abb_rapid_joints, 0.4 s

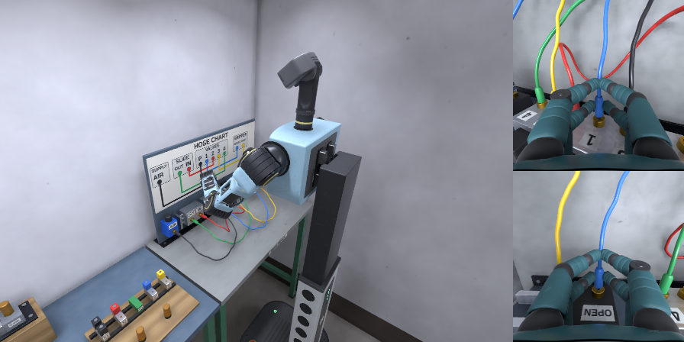R joints 21 26 -24 81 33 -96 -76, 463 -276 95, -8 0 -100, -5 100 0, 0, tips 18 -2 131, 19 9 131, -19 12 130, -19 -11 130. L joints 36 4 -49 64 49 -77 -54, 466 -27 93, -9 -36 -93, 1 93 -36, 0, tips 19 7 131, 19 -5 131, -19 -11 130, -19 12 130. Torso joints 926. Base. Camera -306 810 892, 50 -74 -45, -82 -58 4
T_ROB_R: MoveAbsJ [21.3,26.2,-23.7,80.5,32.7,-96.2,-76.2], vmax, fine, tool0;
T_ROB_R: g_MoveTo 0.0;
T_ROB_R: Set_thumb [18.4,-2.4,130.7];
T_ROB_R: Set_index [18.6,8.7,131.3];
T_ROB_R: Set_middle [-18.6,12.2,130.3];
T_ROB_R: Set_ring [-18.6,-10.9,129.9];
T_ROB_L: MoveAbsJ [35.6,4.4,-49.1,63.5,48.6,-77.1,-54.5], vmax, fine, tool0;
T_ROB_L: g_MoveTo 0.0;
T_ROB_L: Set_thumb [18.9,6.5,131.3];
T_ROB_L: Set_index [18.6,-5.0,131.4];
T_ROB_L: Set_middle [-18.6,-10.6,130.5];
T_ROB_L: Set_ring [-18.6,12.4,130.5];
Set_torso [926.2];
Set_base [0.0,0.0,0.0];

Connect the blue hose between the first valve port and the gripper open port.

T_ROB_R: MoveAbsJ [25.4,24.4,-24.6,74.4,32.3,-94.9,-77.9], vmax, fine, tool0;
T_ROB_R: Set_thumb [18.3,17.9,118.6];
T_ROB_R: Set_index [18.6,-22.4,111.2];
T_ROB_R: Set_middle [-18.6,-17.1,112.6];
T_ROB_R: Set_ring [-18.6,16.8,112.5];
T_ROB_L: MoveAbsJ [38.9,1.7,-48.4,56.1,49.5,-75.8,-57.7], vmax, fine, tool0;
T_ROB_L: g_MoveTo 0.4;
T_ROB_L: Set_thumb [18.8,-15.7,118.3];
T_ROB_L: Set_index [18.6,26.3,109.7];
T_ROB_L: Set_middle [-18.6,19.4,112.0];
T_ROB_L: Set_ring [-18.6,-17.4,112.6];
Set_base [-0.3,0.0,0.0];
